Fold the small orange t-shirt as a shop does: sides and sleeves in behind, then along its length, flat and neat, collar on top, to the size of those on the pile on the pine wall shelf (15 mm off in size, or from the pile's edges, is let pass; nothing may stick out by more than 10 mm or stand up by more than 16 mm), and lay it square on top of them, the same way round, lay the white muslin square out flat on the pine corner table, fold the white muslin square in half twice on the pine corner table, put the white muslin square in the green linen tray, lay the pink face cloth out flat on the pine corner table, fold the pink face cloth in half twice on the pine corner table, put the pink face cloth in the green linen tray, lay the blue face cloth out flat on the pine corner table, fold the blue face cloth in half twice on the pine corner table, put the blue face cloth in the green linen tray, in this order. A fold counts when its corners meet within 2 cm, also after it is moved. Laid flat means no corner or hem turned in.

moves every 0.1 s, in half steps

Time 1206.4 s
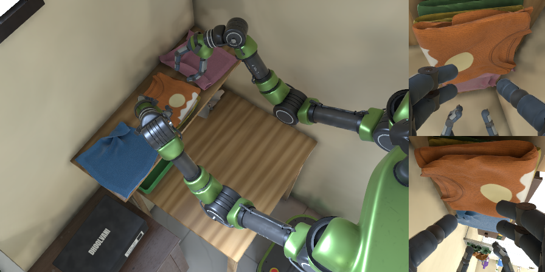C564 R466805461447577465579531447040t500471645i512528646m488528646e560828437 L445805428511577563420469552040t500529645i512472646m488473647e499831349

hold
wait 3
R504496499
R504496499
hold
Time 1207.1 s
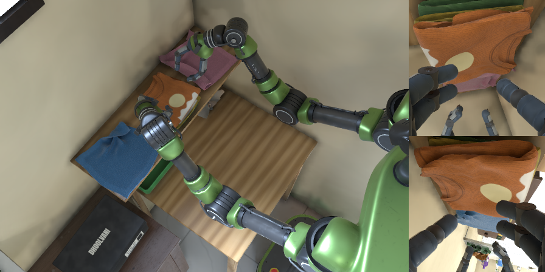C564 R466804461447577465579531447040t500471645i512528646m488528646e560828437 L445805428511577563420469552040t500529645i512472646m488473647e499831349

hold
R499502496497500497500t500495500i500504500m500505500 L500504500496500495500t500504501i500495501m500495500
R494506496493498492500t500487500i500513500m500513500 L496508501494500489500t500513501i500487501m500487500
R489510498489498487500t500479500i500521500m500521500 L494512502491500486500t500521500i500479500m500479500
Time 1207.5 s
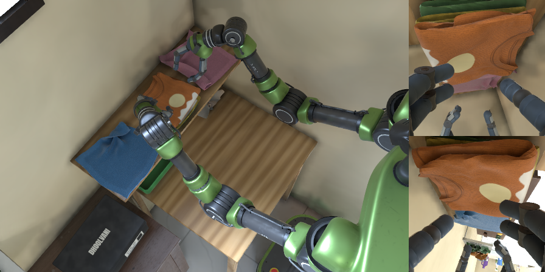C564 R466805461449577463580528447053t500464646i512534647m488534646e560827437 L444805428514578562420472553053t500536646i512466647m488466647e499830349

R487512498489498485500t500474500i500526500m500526500 L492514503490500484500t500526500i500474500m500474500
R487512498489500485500i500520500m500520500 L492516503490500482500i500480499m500480499
R486512496489500485500 L494514502492500482500
R486512496489500485500m500505500 L494514502492500482500
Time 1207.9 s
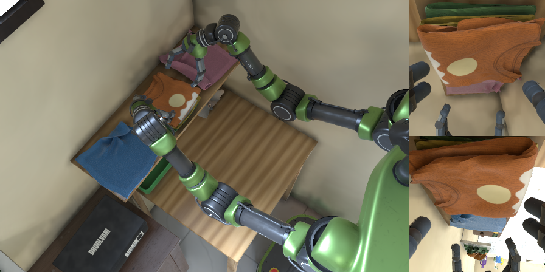C564 R463807461456579458582517446098t500442646i512557647m488557647e558823438 L443808429521579558418483554097t500558646i512443647m488444646e497827350

R486512496488500483500 L494514502492500482500m500498500
R487514498488500483500 L495514504490500482500
R487512498488500483500 L495514504490500482500
R487512498487500486500 L495516504490500482500
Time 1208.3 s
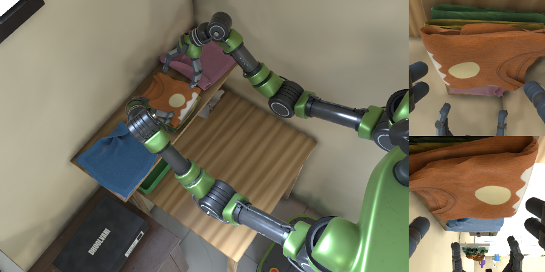C564 R461810461463580452584506445099t500441645i512557647m488558647e555818439 L442811430529579553416494555099t500559646i512443646m488442647e495823351

R487512498487500486500 L494514502490498484500
R487512498487500486500 L494516502490498484500
R489512498489500485500 L494516502490498484500
R492518496 L496518501494500487500
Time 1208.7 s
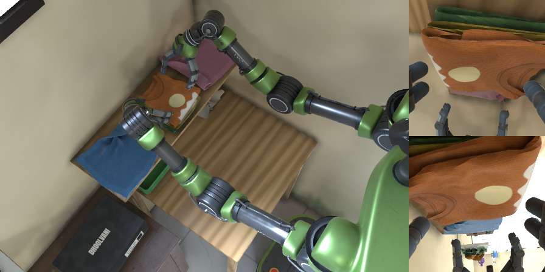C564 R458812460470579446584495445099t500441645i512557647m488558647e553812440 L441813430536579550416504554099t500559646i512443646m488442647e493819352

R497522497 L498524501
R501528497 L502526499
R504530499 L502530499
R504530499 L504530499
